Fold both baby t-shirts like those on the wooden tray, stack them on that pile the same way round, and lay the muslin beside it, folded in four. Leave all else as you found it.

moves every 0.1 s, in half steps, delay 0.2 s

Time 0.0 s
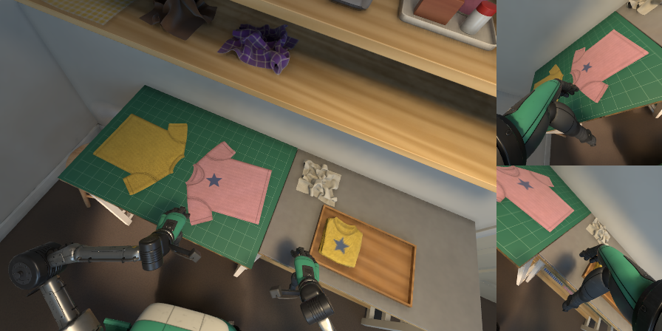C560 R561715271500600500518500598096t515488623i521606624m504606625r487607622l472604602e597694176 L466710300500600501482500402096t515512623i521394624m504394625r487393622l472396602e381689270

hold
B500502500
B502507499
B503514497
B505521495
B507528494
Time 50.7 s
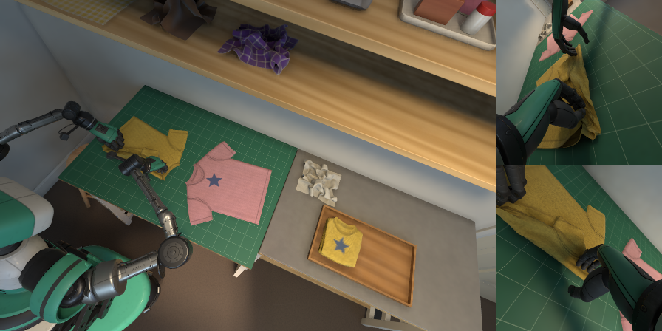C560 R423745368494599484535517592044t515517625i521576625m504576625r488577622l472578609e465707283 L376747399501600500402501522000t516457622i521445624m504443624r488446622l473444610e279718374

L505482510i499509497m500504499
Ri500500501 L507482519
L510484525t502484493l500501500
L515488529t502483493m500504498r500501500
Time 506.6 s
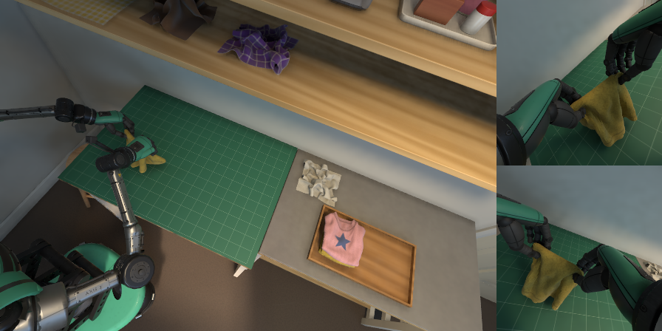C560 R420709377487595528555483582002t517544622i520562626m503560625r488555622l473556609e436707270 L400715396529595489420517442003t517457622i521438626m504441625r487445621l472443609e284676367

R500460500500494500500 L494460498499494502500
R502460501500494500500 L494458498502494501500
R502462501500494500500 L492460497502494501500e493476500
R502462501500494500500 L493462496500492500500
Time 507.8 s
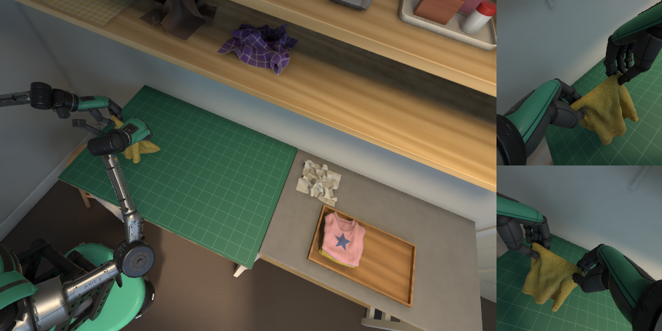C560 R419687378484595526543483589002t517543622i520562626m503559625r488554622l473556609e438696277 L397692394530595493430517431003t517457622i521438626m504441625r487445621l472443609e282666367

R499476502500494500500 L493476496500494500500
R500478500500494500500 L493480496500494500500
R502482501 L495482497500494500500
R502490501500498500500 L497488498
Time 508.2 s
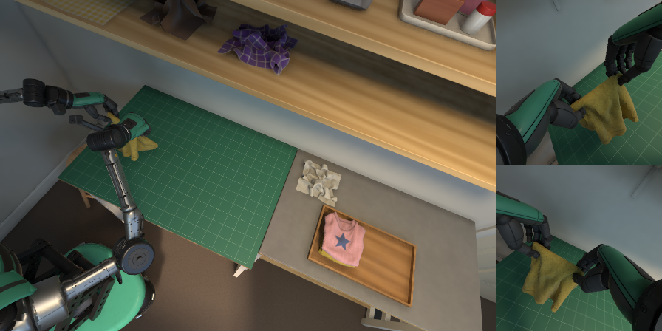C560 R419681378482595525538483591002t518543622i520562626m503559625r488554622l473556609e438693279 L396687393530595494433517428003t517457621i521439626m504441625r487445621l472443609e282664367

Rt500519491
hold
hold
hold
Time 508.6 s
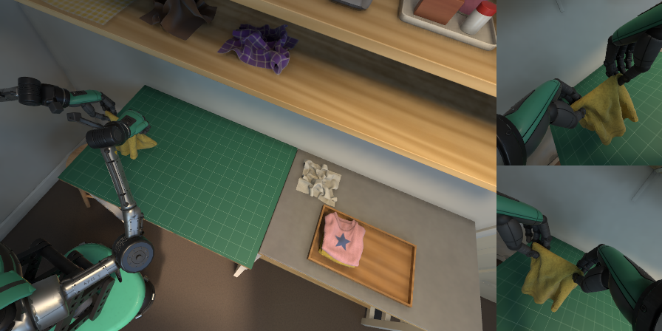C560 R418679378482595525536483592002t518543622i520562626m503559625r488554622l473556609e438692280 L395684393530595495435517426003t517457621i521438626m504441625r487445621l472443609e282663367

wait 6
B500499500
B500496500
B501491501
B501486501
R507500497 B501480502
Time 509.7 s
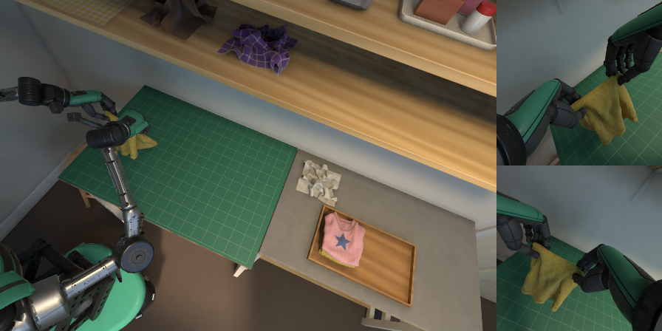C560 R419679378482595524536483592002t518543622i520562626m503559625r488554622l473556609e438692280 L395684392531595495435517426003t517457621i521438626m504441625r487445621l472443609e282663367

B501475503
B502471503
B503467503
B503462504
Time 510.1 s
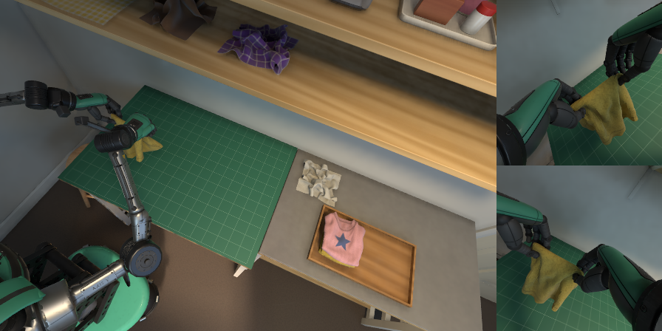C560 R425679375482595524535483592002t518543622i520562626m503559625r488554622l473556609e445692277 L401684389531595495436517425003t517457621i521438626m504441625r487445621l472443609e289663363

B503457505
B503453506
B503449506
B504446506
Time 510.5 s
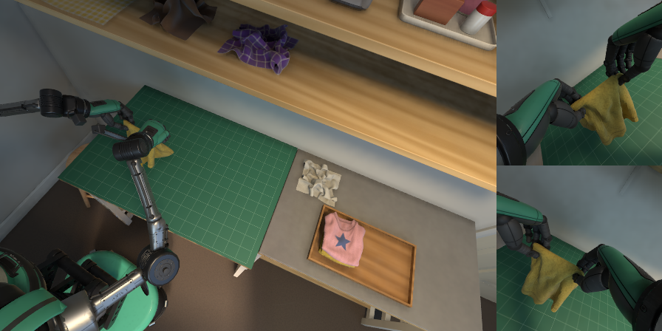C560 R438679369481595524534483592002t518543622i520562626m503559625r488554622l473556609e459692271 L414684383531595496436517425003t517457621i521438626m504441625r487445621l472443609e301663355

L500500500 B504443506
B504440507
B504436507
B505434507
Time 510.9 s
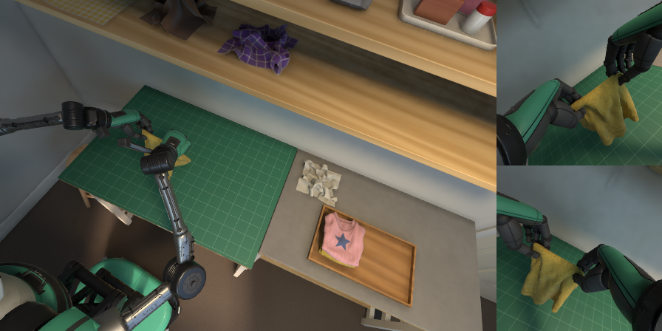C560 R456679360481595524532483593002t518543622i520562626m503559625r488554622l473556609e479692263 L432684374531595496438517424003t517457621i521439626m504441625r487445621l472443609e320663344

B505432508
B505430508
B505428508
B505428508
